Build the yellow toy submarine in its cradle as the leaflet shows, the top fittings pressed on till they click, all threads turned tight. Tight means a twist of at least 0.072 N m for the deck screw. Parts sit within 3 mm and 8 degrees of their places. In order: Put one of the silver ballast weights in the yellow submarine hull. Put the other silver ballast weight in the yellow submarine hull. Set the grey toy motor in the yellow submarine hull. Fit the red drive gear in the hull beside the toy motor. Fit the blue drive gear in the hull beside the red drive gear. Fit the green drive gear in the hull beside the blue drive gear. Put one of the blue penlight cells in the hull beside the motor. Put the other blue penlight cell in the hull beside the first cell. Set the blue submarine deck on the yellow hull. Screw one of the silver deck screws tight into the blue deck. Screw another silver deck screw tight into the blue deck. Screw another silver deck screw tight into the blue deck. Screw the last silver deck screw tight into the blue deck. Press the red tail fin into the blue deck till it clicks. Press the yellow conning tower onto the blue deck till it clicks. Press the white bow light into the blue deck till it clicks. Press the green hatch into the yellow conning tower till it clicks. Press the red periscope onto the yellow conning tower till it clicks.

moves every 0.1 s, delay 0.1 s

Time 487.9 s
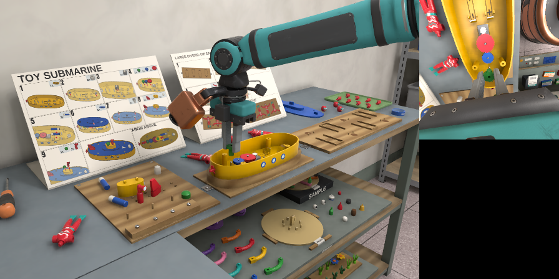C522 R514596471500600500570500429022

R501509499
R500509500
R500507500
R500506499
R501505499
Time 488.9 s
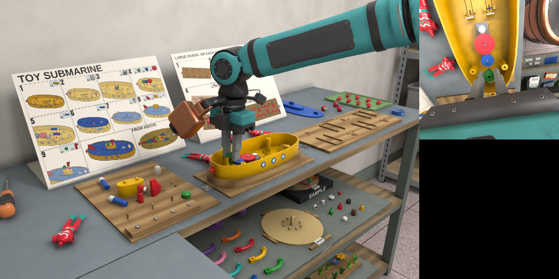C522 R514602470500600500570500429022

R501510500
R501514500
R501513499
R501510499
R501507499
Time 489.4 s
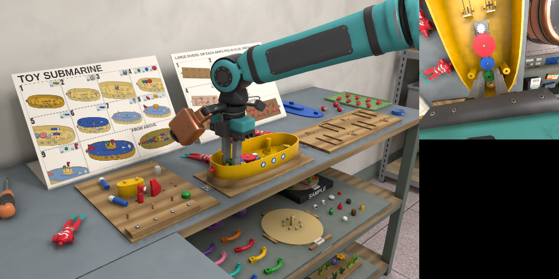C522 R514607470500600500570500429022

R500503500
hold
hold
hold
R501499499500500500510
R501499499500500500509
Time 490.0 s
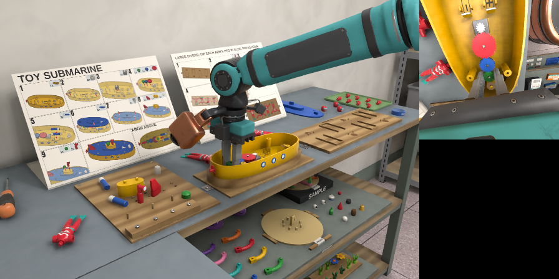C522 R514608470500600500570500429022

hold
hold
hold
R501494500
R501488500
R501478500
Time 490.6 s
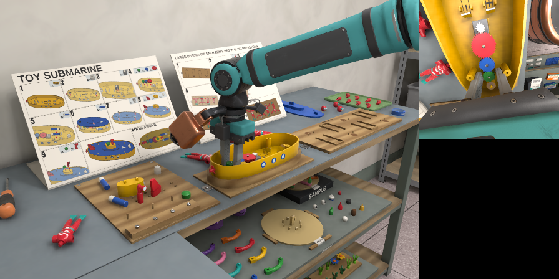C522 R514608470500600500570500429031

R498470499
R486467497500495500500
R470470495500488500500
R452480493500479500500
R441489491500472500500
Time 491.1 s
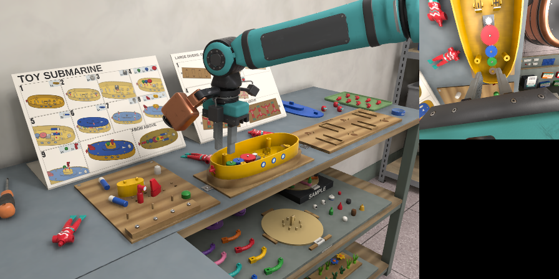C522 R508596469500600500576500435031

R436496491500467500500
R435500490500465500500
R435502490500463501500
R435503490500462501500
R435504490500461501500
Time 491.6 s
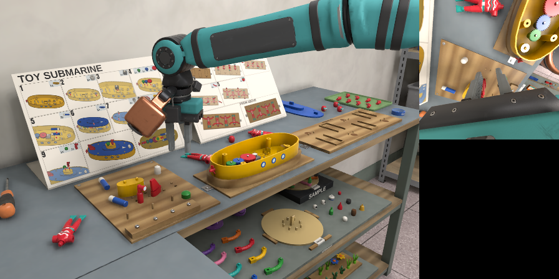C522 R479595465500600500598500482031

R435505491500462500500
R436507491500464500500
R436508491500466500500
R441509491500470501500
R447509492500475501500
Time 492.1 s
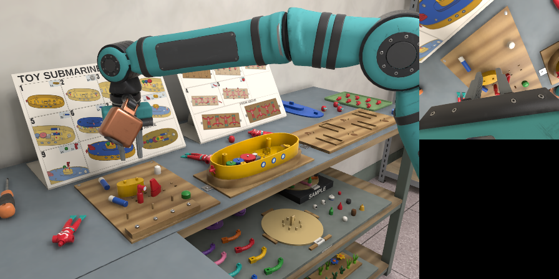C522 R450598461501600500592499538031

R461509494500484501500
R474508496
R486506498
R494504499
hold
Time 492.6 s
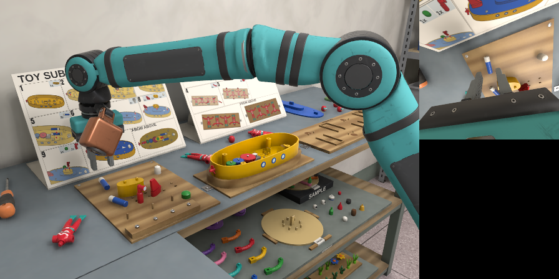C522 R435602458500600500584500555031

hold
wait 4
R502498502
hold
hold
R501499500
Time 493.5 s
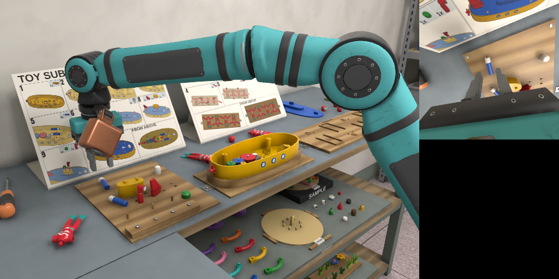C522 R435603458500600500584500554031

hold
hold
R501506500500500500494
R501514501
R501521501
R501522501
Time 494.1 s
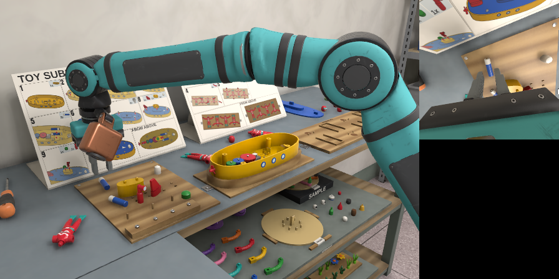C522 R435606458500600500584500554025

R501518500
R501514500
R501509500
R502506500
hold
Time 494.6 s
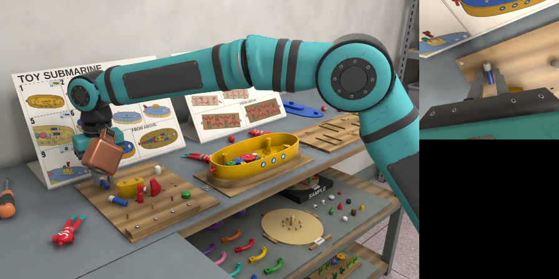C522 R435614458500600500584500554025

hold
hold
R501498500500500500476
hold
hold
hold
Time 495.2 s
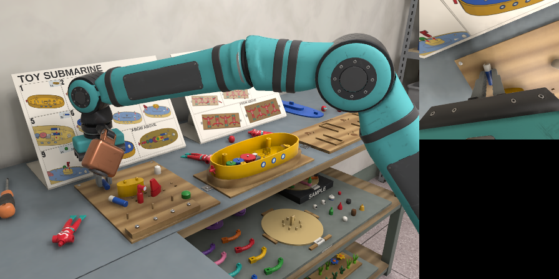C522 R435614458500600500584500554013

R501498500
R501494500
R502488501
R509482503500501500500
R518479506500504500500
R534479512500510500500
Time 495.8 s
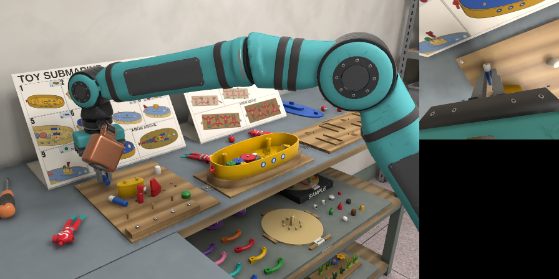C522 R436610459500600500584500554013

R547480517500516500500
R558482520500521500500
R561484521500524500500
R562487521500526500500
R562488522500527500500
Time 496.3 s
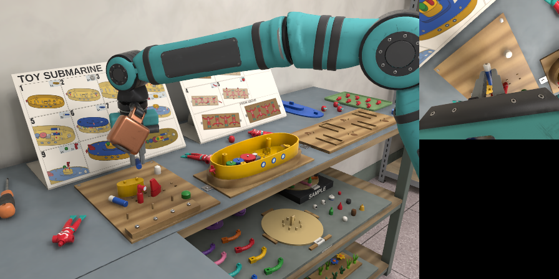C522 R458603467500600500596500528013

R562489522500528500500
R561489521500529500500
R562490521500530500500
R562491521500530499500
R562492521500529499500
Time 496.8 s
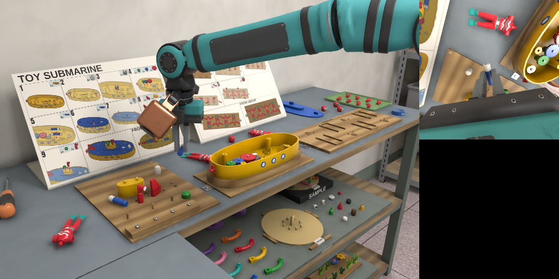C522 R485599477499600500599501484013

R561493521500529499500
R562493521500528500500
R562494521500527500500
R562495521501525500500
R561496521501524500500
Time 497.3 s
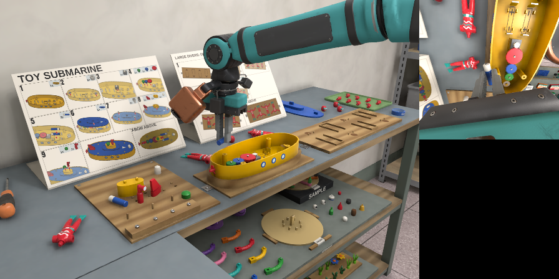C522 R512596487499600499582500443013

R557498520501520499500
R551501517500516499500
R538504512500509499500
R526504508
R514504504
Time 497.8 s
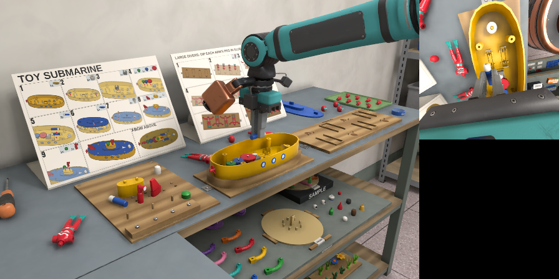C522 R534597495500600499565500424013

R507503502
R503502500
hold
hold
hold
hold
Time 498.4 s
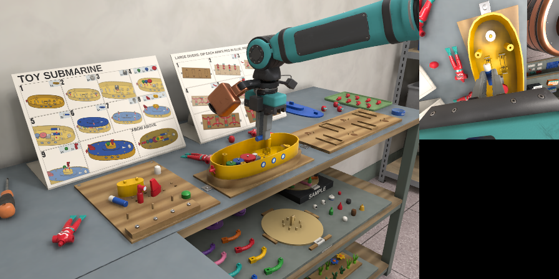C522 R537598496500600500565500424013

hold
R500499499
R499499498
hold
hold
R501499499
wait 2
R500504499
R500509499
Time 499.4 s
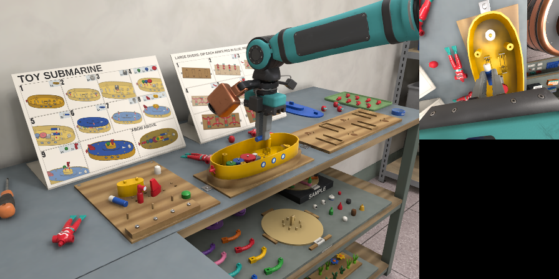C522 R537599496500600500565500424013

R500514499
R501515499
R501514499
R501512499
R501510499
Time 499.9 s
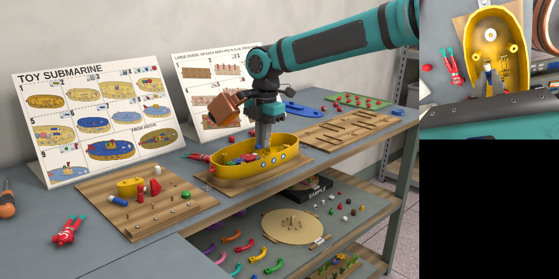C522 R537605496500600500565500424013

R500508499
R500507499
R500507499
R501507499
R501506499
